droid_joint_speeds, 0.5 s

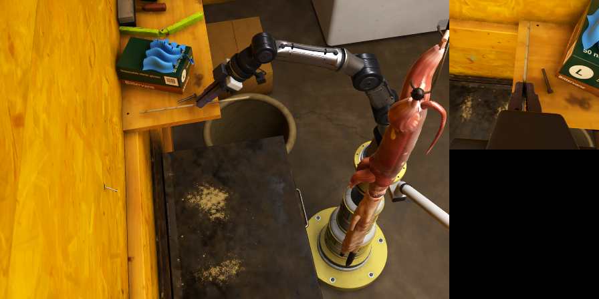R joints 5 17 4 51 3 64 -5, 576 -32 500, 70 0 -71, 0 -100 0, 5. Camera 558 756 1516, -2 -53 -85, -99 14 -6

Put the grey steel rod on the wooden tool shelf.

[0.03, 0.15, 0.00, -0.11, 0.02, -0.05, -0.03, 1.00]
